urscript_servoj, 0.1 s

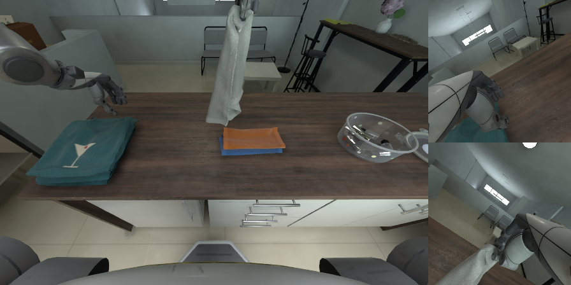R joints 120 59 -66 104 -107 91 -108, 574 -63 1337, 39 0 -92, 92 -1 39, 1, tips 16 34 134, 25 51 135, 7 52 136, -11 51 132. L joints 126 98 -123 116 -92 43 -133, 551 332 1091, 8 -15 -99, -100 -1 -8, 42, tips 14 -22 134, 25 -80 135, 7 -80 135, -11 -80 131. Torso joints 683. Base. Head 0 49. Camera 133 2 1379, 66 0 -75, 0 -100 0
servoj([2.0926, 1.0268, -1.1518, 1.8193, -1.8722, 1.5818, -1.8867]) # right
rq_move(252) # right
set_thumb([0.016, 0.034, 0.134]) # right
set_index([0.025, 0.051, 0.135]) # right
set_middle([0.007, 0.052, 0.136]) # right
set_ring([-0.011, 0.051, 0.132]) # right
servoj([2.2019, 1.7171, -2.1458, 2.0299, -1.6081, 0.7517, -2.3220]) # left
rq_move(152) # left
set_thumb([0.014, -0.022, 0.134]) # left
set_index([0.025, -0.080, 0.135]) # left
set_middle([0.007, -0.080, 0.135]) # left
set_ring([-0.011, -0.080, 0.131]) # left
set_torso([0.683])
set_base([0.000, 0.000, 0.0000])
set_head([0.0008, 0.8493])

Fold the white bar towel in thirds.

servoj([2.1113, 0.9622, -1.1782, 1.7710, -1.8836, 1.5610, -1.8761]) # right
rq_move(255) # right
set_thumb([0.021, 0.074, 0.114]) # right
set_index([0.017, 0.029, 0.123]) # right
set_middle([0.005, 0.040, 0.128]) # right
servoj([2.2012, 1.7170, -2.1461, 2.0304, -1.6086, 0.7504, -2.3213]) # left
set_thumb([0.014, -0.021, 0.134]) # left
set_index([0.024, -0.080, 0.135]) # left
set_base([0.000, 0.000, -0.0002])
set_head([0.0018, 0.8486])
